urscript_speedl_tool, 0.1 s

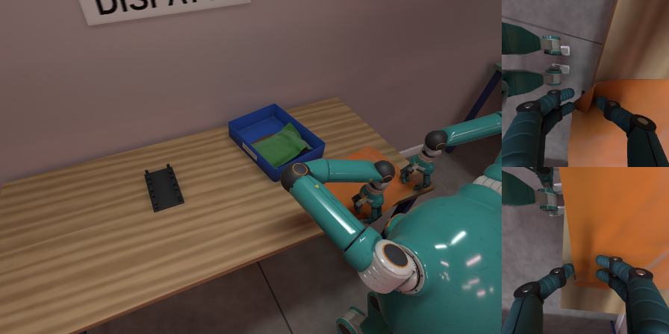R 670 952 824, 1 100 0, -55 1 84, 31, tips 0 -25 146, 12 23 147, -12 23 147. L 430 950 668, 0 100 0, -57 0 82, 31, tips 0 24 146, 12 -24 147, -12 -23 147. Base. Camera 977, 1 72 69, 100 -1 0

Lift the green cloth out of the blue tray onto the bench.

speedl(in_tool([-0.003, -0.007, -0.003, -0.05, -0.01, 0.00]), a=5) # right
rq_move(160) # right
set_thumb([0.000, 0.000, 0.000]) # right
set_index([0.000, 0.000, 0.000]) # right
set_middle([0.000, 0.000, 0.000]) # right
speedl(in_tool([0.003, -0.007, -0.004, 0.00, 0.00, 0.00]), a=5) # left
rq_move(160) # left
set_thumb([0.000, 0.000, 0.000]) # left
set_index([0.000, 0.000, 0.000]) # left
set_middle([0.000, 0.000, 0.000]) # left
set_base([0.000, 0.000, 0.00])
